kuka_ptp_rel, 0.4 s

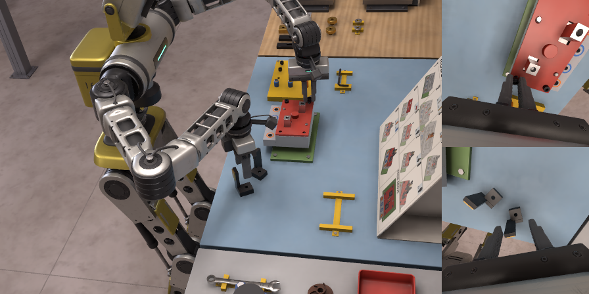R joints 87 56 -89 125 -92 90 39, 355 -195 970, 0 0 -100, 51 -86 0, 50. L joints 103 25 -110 85 -77 78 155, 494 107 978, 0 1 -100, -99 -13 0, 12. Torso joints 436. Base. Camera 670 -1291 2017, -24 72 -65, 97 22 -12

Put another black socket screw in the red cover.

L: PTP_REL {A1 -0.45, A2 -0.09, A3 -0.18, A4 -0.10, A5 -0.32, A6 -0.41, A7 0.03}
L: GRIP(0.1)
